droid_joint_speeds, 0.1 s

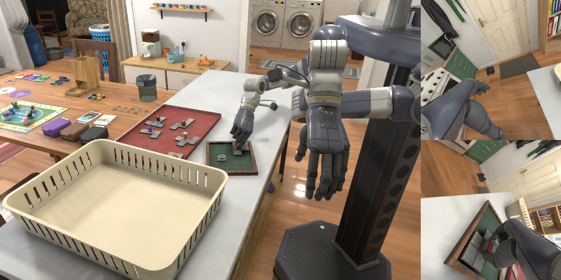R joints 93 58 -101 119 70 -54 -54, 411 -228 37, 38 -12 -92, 34 94 2, 8, tips 15 31 124, 15 63 125, 6 45 62, -10 42 56, -22 42 51. L joints -37 83 48 94 -88 -96 17, 506 293 284, 10 -6 -99, -36 -93 2, 96, tips 15 12 123, 21 -106 124, 4 -106 125, -13 -107 122, -28 -104 102. Torso joints 520. Base. Camera 855 699 659, -29 -81 -51, -94 34 -1

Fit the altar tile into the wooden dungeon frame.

[0.05, -0.02, -0.06, -0.01, -0.01, 0.03, -0.05, 1.00, 0.000, 0.000, 0.000, 0.000, 0.000, 0.000, 0.000, 0.000, 0.000, 0.000, 0.000, 0.000, 0.000, 0.000, 0.000, 0.00, 0.00, 0.00, 0.00, 0.00, 0.00, 0.00, 0.00, 0.000, 0.000, 0.000, 0.000, 0.000, 0.000, 0.000, 0.000, 0.000, 0.000, 0.000, 0.000, 0.000, 0.000, 0.000, 0.000, 0.000, 0.000, 0.00]
